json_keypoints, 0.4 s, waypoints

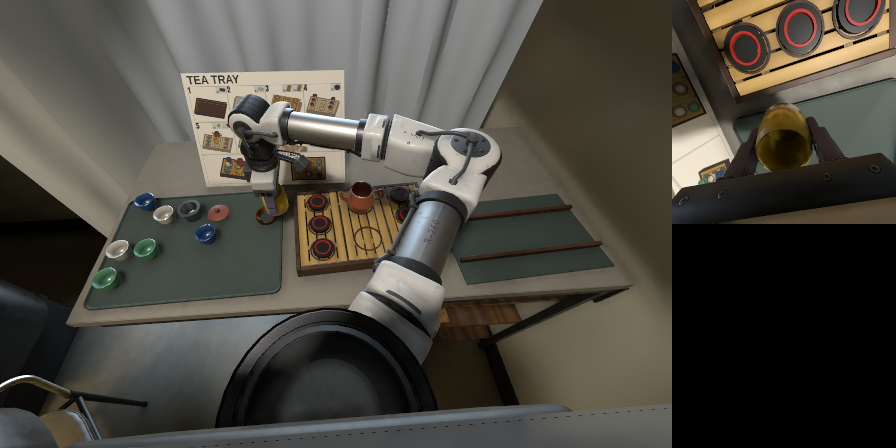R 688 120 94, 1 1 -100, -100 1 -1, 58. Base. Camera 242 -5 604, 58 -4 -82, -6 -100 0
{"arm": {"points": [686.4, 119.2, 214.4, 726.4, 119.3, 94.8, 648.6, 120.3, 94.1]}, "base": [0.0, 0.0, 0.000]}

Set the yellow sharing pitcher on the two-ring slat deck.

{"arm": {"points": [650.9, 33.3, 222.7, 684.6, 48.7, 102.8, 618.2, 17.1, 102.6]}, "base": [0.0, -0.1, 0.000]}
